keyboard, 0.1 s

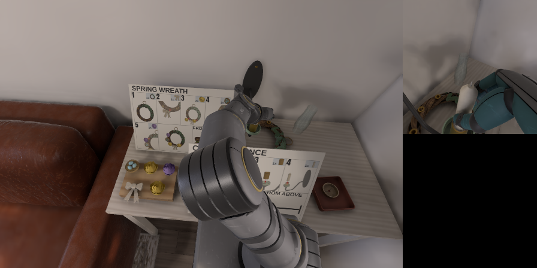R 210 540 463, 0 85 53, 100 1 -1, 16, tips 14 23 105, 18 50 106, 4 51 105. Base. Camera 776, 0 82 58, 100 0 0

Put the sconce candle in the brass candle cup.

> d1 f3 x14
